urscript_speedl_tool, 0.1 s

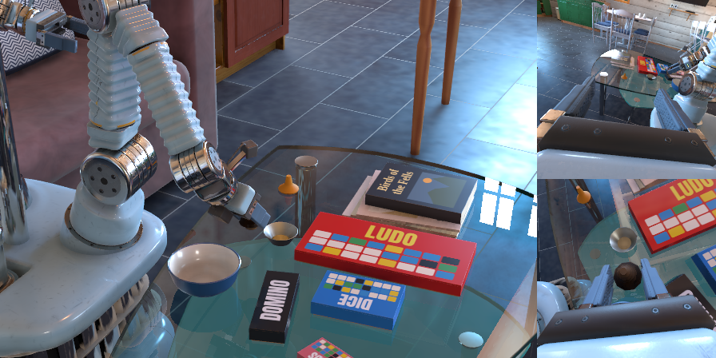R -32 872 1447, 40 75 53, 81 -1 -59, 45. L -420 696 1933, 93 16 -33, -34 -1 -94, 94. Camera 984, 0 48 88, 100 0 0

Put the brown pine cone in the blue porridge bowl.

speedl(in_tool([-0.171, -0.069, -0.135, 0.09, 0.01, -0.10]), a=5) # right
rq_move(141) # right
speedl(in_tool([0.000, 0.000, 0.000, 0.00, 0.00, 0.00]), a=5) # left
rq_move(0) # left
